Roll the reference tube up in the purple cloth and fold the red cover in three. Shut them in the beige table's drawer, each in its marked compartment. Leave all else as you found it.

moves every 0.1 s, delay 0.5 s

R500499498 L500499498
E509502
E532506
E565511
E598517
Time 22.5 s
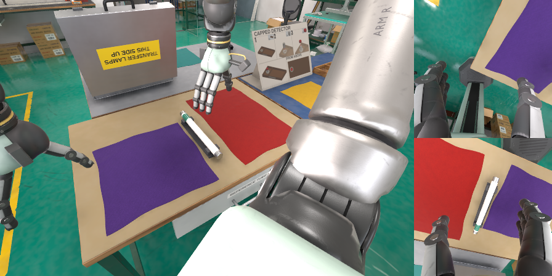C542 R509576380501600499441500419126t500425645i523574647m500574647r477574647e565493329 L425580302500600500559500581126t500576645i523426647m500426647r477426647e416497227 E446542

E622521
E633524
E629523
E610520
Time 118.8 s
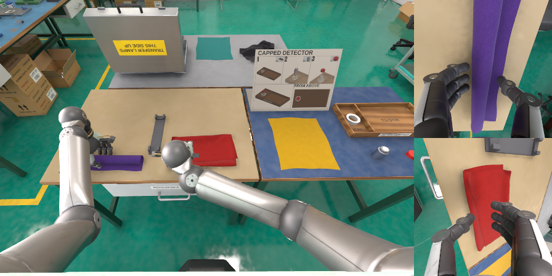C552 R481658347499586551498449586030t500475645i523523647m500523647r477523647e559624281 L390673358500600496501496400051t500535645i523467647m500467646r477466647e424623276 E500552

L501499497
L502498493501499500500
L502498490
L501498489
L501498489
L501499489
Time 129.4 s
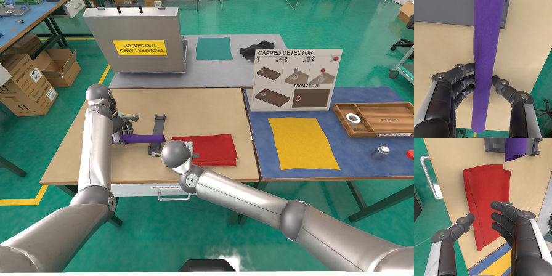C552 R481658347499586551498449586030t500475645i523523647m500523647r477523647e559624280 L412660376501600503502503400028t500524645i523478647m500479647r477479647e432618286 E500552

hold
hold
hold
hold
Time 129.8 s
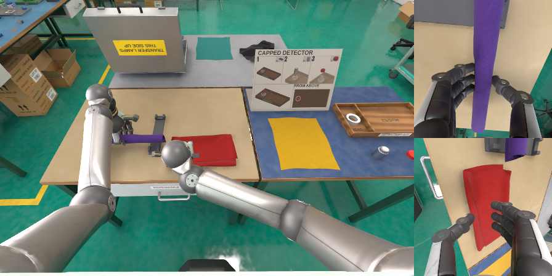C552 R481658347499586551498449586030t500475645i523523647m500523647r477523647e559624280 L412660376501600503502503400028t500524645i523478647m500479647r477479647e432618286 E500552

hold
hold
hold
hold
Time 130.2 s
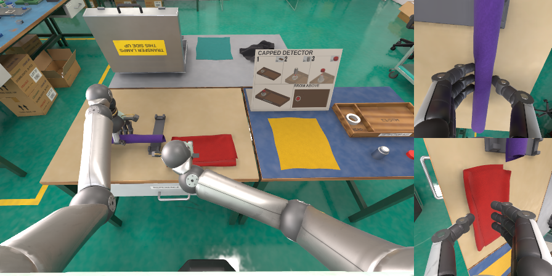C552 R481658347499586551498449586030t500475645i523523647m500523647r477523647e559624280 L412660376501600503502503400028t500524645i523478647m500479647r477479647e432618286 E500552

hold
hold
hold
hold
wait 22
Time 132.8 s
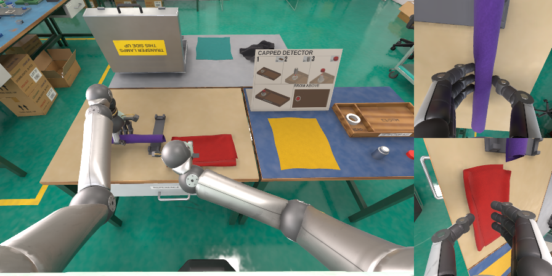C552 R481658347499586551498449586030t500475645i523523647m500523647r477523647e559624280 L412660376501600503502503400028t500524645i523478647m500479647r477479647e432618286 E500552

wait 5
L501490499
L501483499
L501487499
hold
L501498499
hold
hold
hold
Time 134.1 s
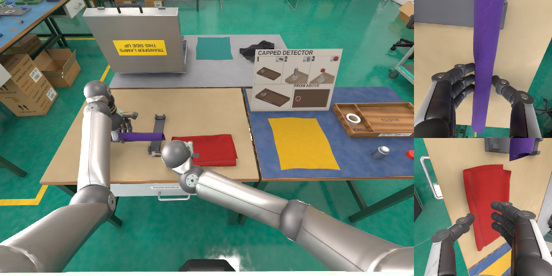C552 R481658347499586551498449586030t500475645i523523647m500523647r477523647e559624280 L412656376500600504502504400028t500524645i523478647m500479647r477479647e432618287 E500552

hold
B499500500
B498501500
B496502500
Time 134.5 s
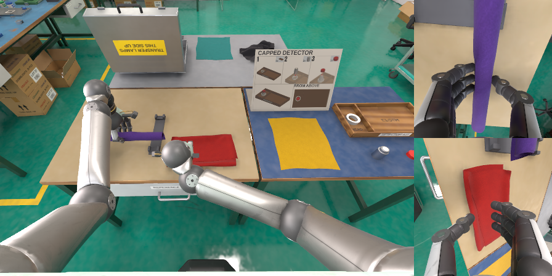C552 R481658347499586551498449586030t500475645i523523647m500523647r477523647e559624280 L412656376501600503502503400028t500524645i523478647m500479647r477479647e432617287 E500552

B495502500
B494502501
B492503501
B491503500
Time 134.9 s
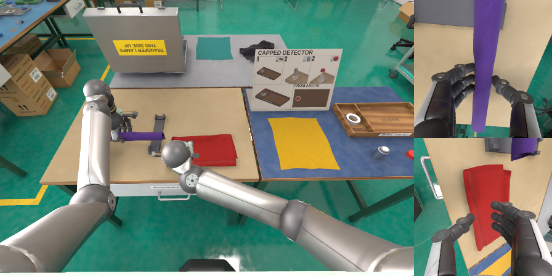C552 R481658347499586550498450586030t500475645i523523647m500523647r477523647e559624280 L412656376500600503502503400028t500524645i523478647m500479647r477479647e432617287 E500552

B491503500
B491503501
B491504501
B491504501
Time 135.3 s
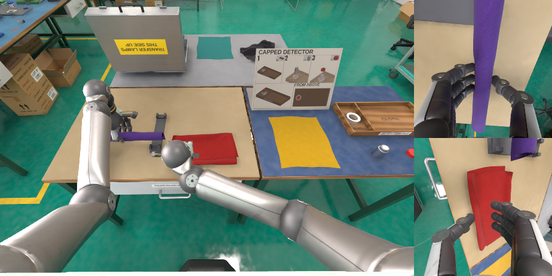C552 R481658347499586551498449586030t500475645i523523647m500523647r477523647e559624281 L412656376500600503502503400028t500524645i523478647m500479647r477479647e432617287 E500552

B491503501
B491503500
B493503500
B494502500
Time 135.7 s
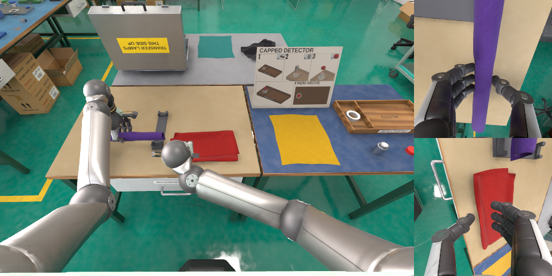C552 R481658347499586551498449586030t500475645i523523647m500523647r477523647e559624281 L412656376500600503502503400028t500524645i523478647m500479647r477479647e432617288 E500552

B495501501
B496501500
hold
B499501500
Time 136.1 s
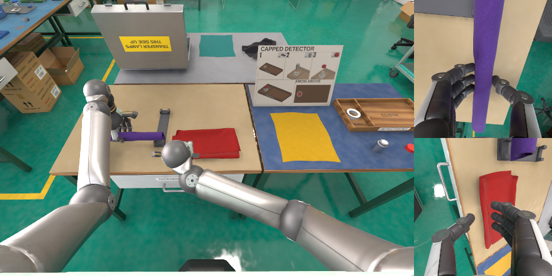C552 R481658347499586551498449586030t500475645i523523647m500523647r477523647e559624281 L412656376500600504502503400028t500524645i523478647m500479647r477479647e432617288 E500552

B499501501
B498501500
B496501500
B494502500
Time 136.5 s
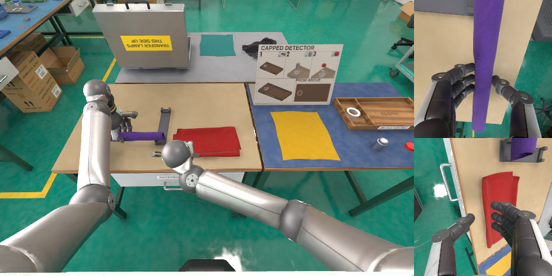C552 R481658347499586551498449586030t500475645i523523647m500523647r477523647e559624281 L413656376500600503502503400028t500524645i523478647m500479647r477479647e432617287 E500552

B493503501
B492503501
B492503501
B491503500
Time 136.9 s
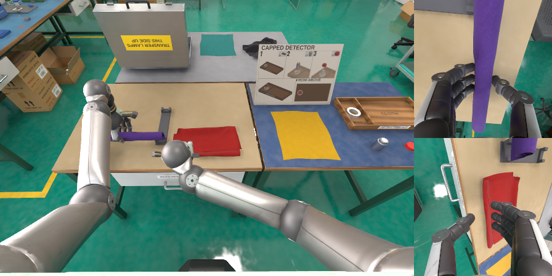C552 R481658347499586550498450586030t500475645i523523647m500523647r477523647e559624280 L412656376501600503502503400028t500524645i523478647m500479647r477479647e432617287 E500552

B491503500
B490503501
B491504501
B491504500
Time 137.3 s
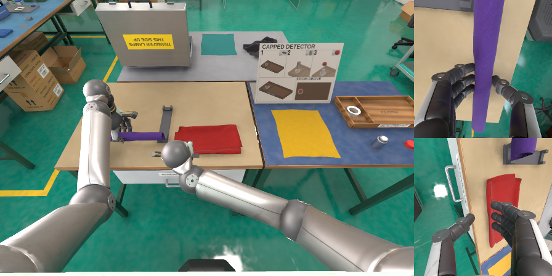C552 R481658347499586551498449586030t500475645i523523647m500523647r477523647e559624281 L412656376501600503502503400028t500524645i523478647m500479647r477479647e432617288 E500552

B492503500
B492502501
B494502501
B495502500
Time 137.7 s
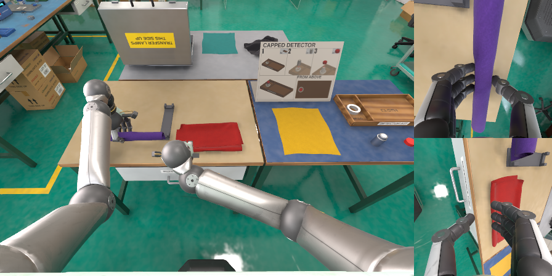C552 R481658347499586551498449586030t500475645i523523647m500523647r477523647e559624281 L412656376500600503502503400028t500524645i523478647m500479647r477479647e432617288 E500552

B496502500
hold
B499500500
B498500500
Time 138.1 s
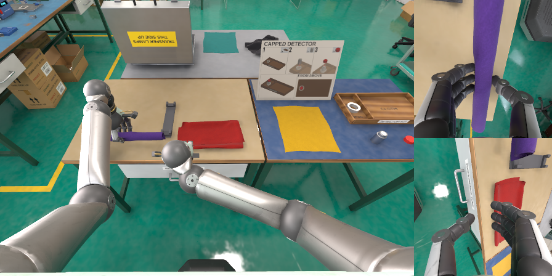C552 R481658347499586551498449586030t500475645i523523647m500523647r477523647e559624280 L413656376501600503502503400028t500524645i523478647m500479647r477479647e432617287 E500552

B496501500
B495502500
B493503501
B491504501
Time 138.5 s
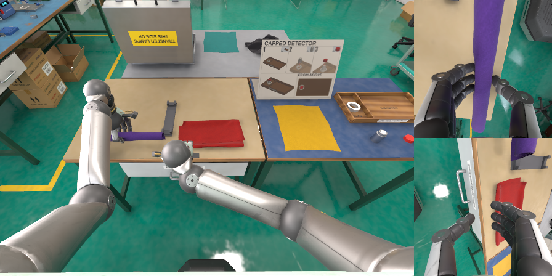C552 R481658347499586551498449586030t500475645i523523647m500523647r477523647e559624281 L413656376501600504502504400028t500524645i523478647m500479647r477479647e432617288 E500552

B491503500
B493503500
B494502501
B496502501
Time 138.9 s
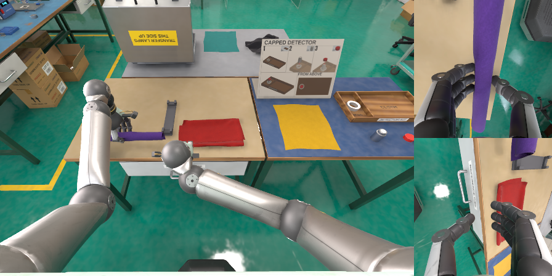C552 R481658347499586551498449586030t500475645i523523647m500523647r477523647e559624281 L412656376500600503502503400028t500524645i523478647m500479647r477479647e432617287 E500552

B498501500
hold
hold
hold
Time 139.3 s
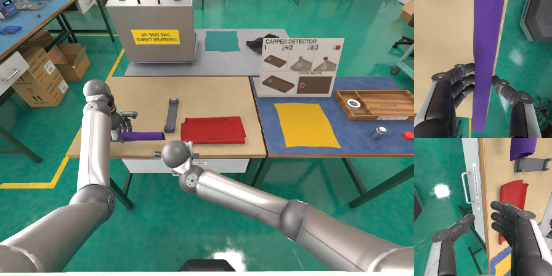C552 R481658347499586551498449586030t500475645i523523647m500523647r477523647e559624281 L412656376500600504502504400028t500524645i523478647m500479647r477479647e432617288 E500552

hold
hold
hold
hold
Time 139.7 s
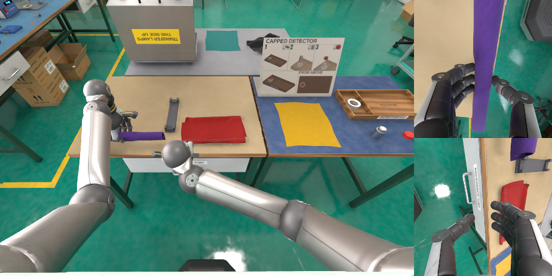C552 R481658347499586551498449586030t500475645i523523647m500523647r477523647e559624280 L413656376501600503502503400028t500524645i523478647m500479647r477479647e432617287 E500552

hold
hold
hold
hold
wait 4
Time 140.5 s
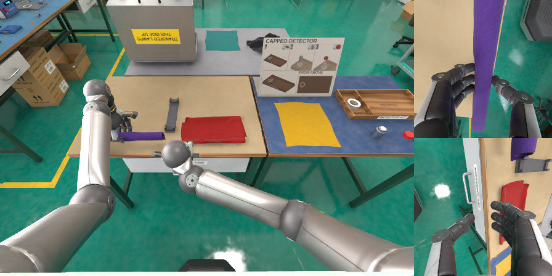C552 R481658347499586551498449586030t500475645i523523647m500523647r477523647e559624280 L412656376500600503502503400028t500524645i523478647m500479647r477479647e432617287 E500552

hold
hold
hold
hold
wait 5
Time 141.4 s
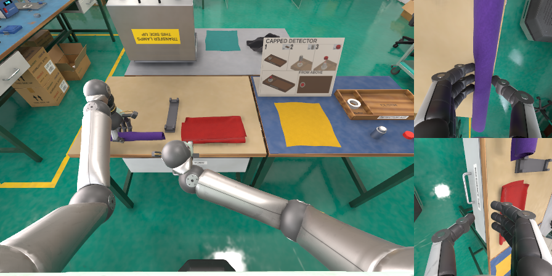C552 R481658347499586551498449586030t500475645i523523647m500523647r477523647e559624280 L412656376500600503502503400028t500524645i523478647m500479647r477479647e432617287 E500552

hold
hold
hold
hold
hold
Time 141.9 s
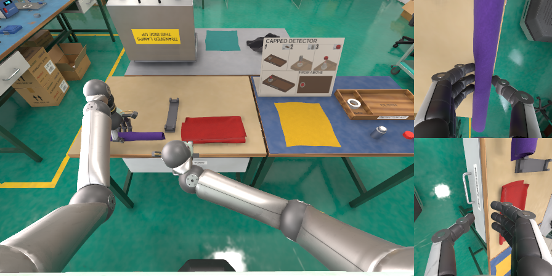C552 R481658347499586551498449586030t500475645i523523647m500523647r477523647e559624280 L412656376500600503502503400028t500524645i523478647m500479647r477479647e432617287 E500552

hold
hold
hold
hold
hold
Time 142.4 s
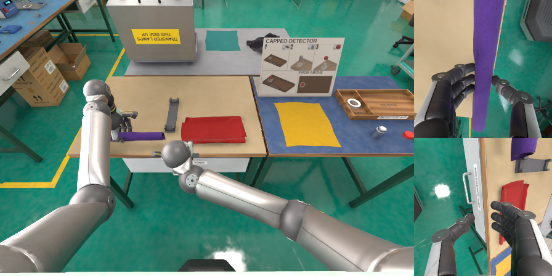C552 R481658347499586551498449586030t500475645i523523647m500523647r477523647e559624280 L412656376500600503502503400028t500524645i523478647m500479647r477479647e432617287 E500552

hold
hold
hold
hold
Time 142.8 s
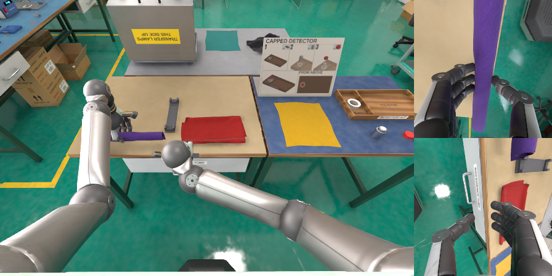C552 R481658347499586551498449586030t500475645i523523647m500523647r477523647e559624280 L412656376500600503502503400028t500524645i523478647m500479647r477479647e432617287 E500552

hold
hold
hold
hold
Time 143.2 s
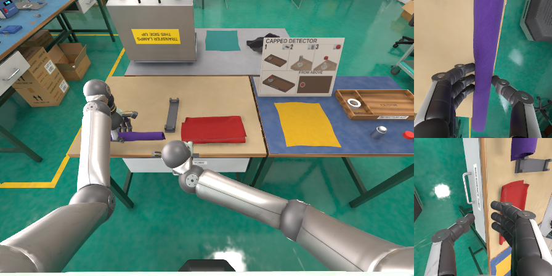C552 R481658347499586551498449586030t500475645i523523647m500523647r477523647e559624280 L412656376500600503502503400028t500524645i523478647m500479647r477479647e432617287 E500552

hold
hold
hold
hold
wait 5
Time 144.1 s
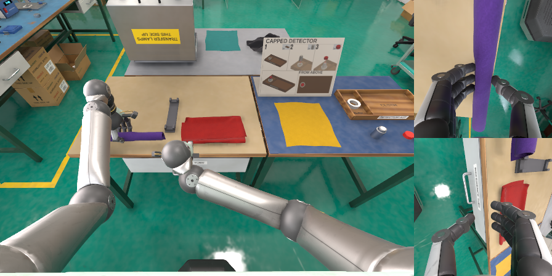C552 R481658347499586551498449586030t500475645i523523647m500523647r477523647e559624280 L412656376500600503502503400028t500524645i523479647m500479647r477479647e432617287 E500552

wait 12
Re502502496
hold
R502504499t500498500i500502500m500502500r500502500
R501524501499500503500t500495500i500505500m500505500r500505500e500510484
R500545502498500505500t500491500i500508500m500509500r500508500
R500555502498500506500t500489500i500511500m500511500r500510500
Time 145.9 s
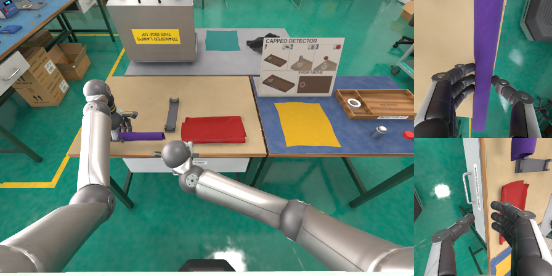C552 R481658347499586551498449586030t500475645i523523647m500523647r477523647e559624280 L412656376500600503502503400027t500524645i523479647m500479647r477479647e432617287 E500552

R499554502498500506500t500488500i500512500m500512500r500511500
R499555502498501506500t500488500i500512500m500512500r500512500
R500553503499501506500t500488500i500512500m500511500r500512500
R500551503499500505500i500508500m500508500
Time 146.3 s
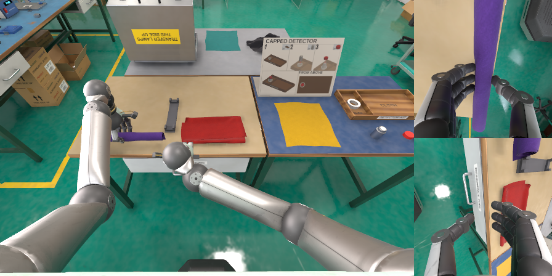C552 R481663347498586550499450586033t500474645i523525647m500525647r477525647e560626277 L412656376501600503502503400027t500524645i523479647m500479647r477479647e432617287 E500552

R500548504498500505500
R500541507497500503500
R500534508497499502500
R500527506e488493513
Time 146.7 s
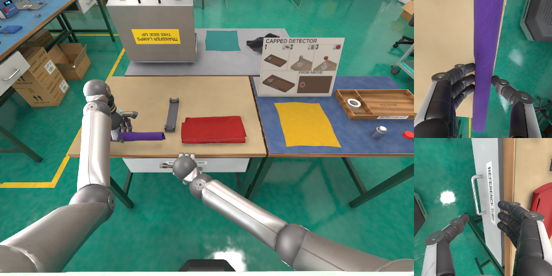C552 R480687349491588547503453588058t500462645i523538647m500538647r477537647e556631267 L412656376500600504502504400027t500524645i523479647m500479647r477479647e432617287 E500552

R501524502e492492514
R501522501500500500500e492491515
R501519499e492492514
R501510499
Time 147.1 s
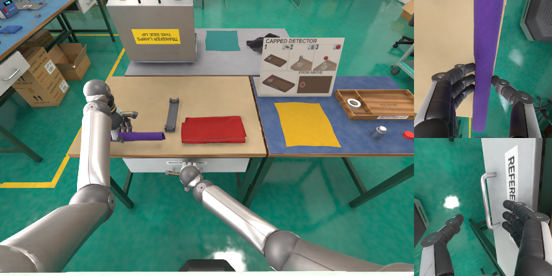C552 R479708351487589544506457590074t500454645i523545647m500545647r477545647e548631264 L412656376500600504502504400027t500524645i523479647m500479647r477479647e432617287 E500552

R501502499
hold
hold
hold
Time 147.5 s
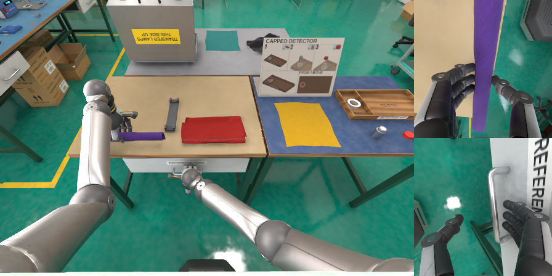C552 R479720353486589542506458591074t500453645i523545647m500545647r477545647e544628270 L412656376500600504502504400027t500524645i523479647m500479647r477479647e432617287 E500552

hold
hold
hold
hold
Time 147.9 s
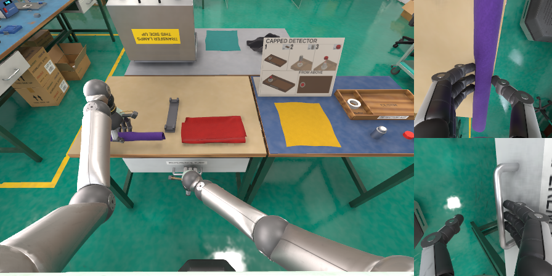C552 R479723353486590542506458591074t500453645i523545647m500545647r477545647e543627271 L413656376500600503502503400027t500524645i523479647m500479647r477479647e432617287 E500552

hold
hold
R501499490499500500500
R501500479
